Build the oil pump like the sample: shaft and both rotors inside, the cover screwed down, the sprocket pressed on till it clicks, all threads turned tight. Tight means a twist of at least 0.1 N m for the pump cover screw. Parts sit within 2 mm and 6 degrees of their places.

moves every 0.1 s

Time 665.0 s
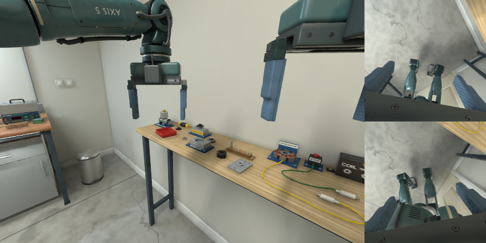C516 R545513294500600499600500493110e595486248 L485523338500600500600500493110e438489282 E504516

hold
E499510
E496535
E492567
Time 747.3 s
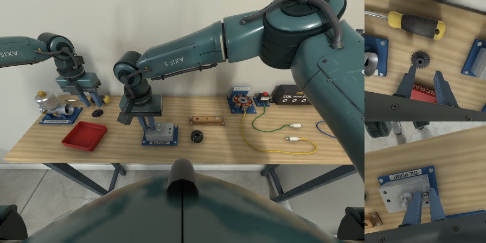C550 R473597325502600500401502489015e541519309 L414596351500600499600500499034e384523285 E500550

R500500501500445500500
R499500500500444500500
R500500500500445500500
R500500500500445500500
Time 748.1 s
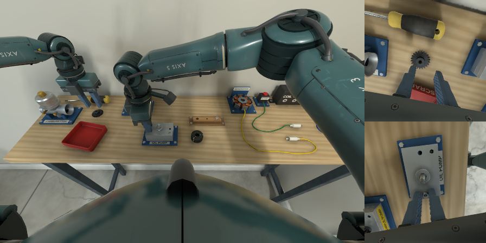C550 R473598325502600500520500402015e543525311 L414596351500600499600500499034e384523285 E500550

R500500500500444500500
R500500500500445500500
R500500500499445500500
R500500500500445500500
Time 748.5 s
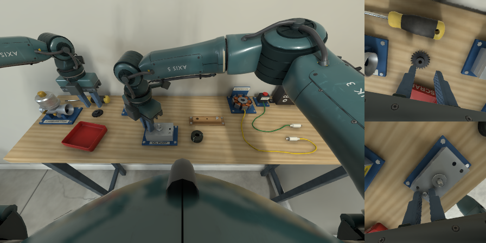C550 R473598325501600500586499448015e544528311 L414596351500600499600500499034e384523285 E500550

R500500500500444500500
R500500500500445500500
R500500500500446500500
R500500500500445500500
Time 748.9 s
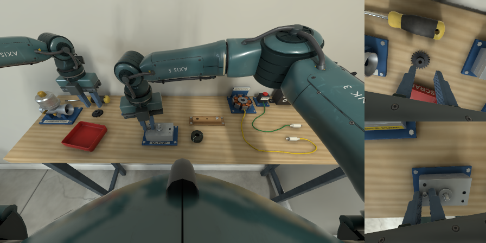C550 R473598325501600500596499528015e545530311 L414596351500600499600500499034e384523285 E500550

R500500500500444500500e499500500
R500500500500445500500
R499499500500453500485
R500500500500490500500
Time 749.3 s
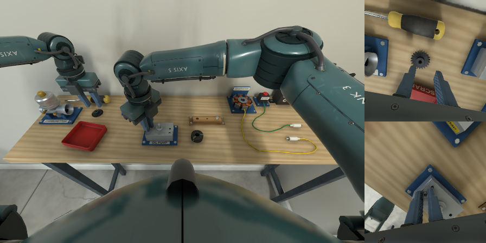C550 R473597325501600500555499583010e545531311 L414596351500600499600500499034e384523285 E500550

R500500500500531500500
R500500500500551500500
R500500500500555500500
R500500500500556500500
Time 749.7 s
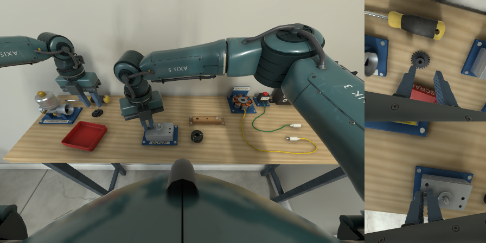C550 R473597325501600500594499535009e545530311 L414596351500600499600500499034e384523285 E500550

R500500500500555500500
R500500500500554500500
R500500500500554500500
R500500500500555500500e497493499
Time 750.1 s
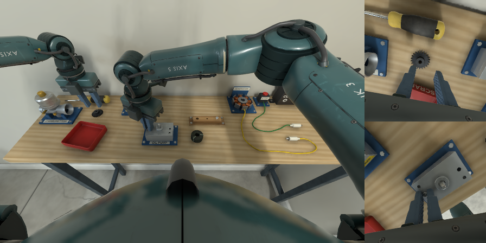C550 R473597325501600500584499446009e544528311 L414596351500600499600500499034e384523285 E500550

R500500500500554500500
R500500500500555500500
R500500500500555500500
R500500500500554500500
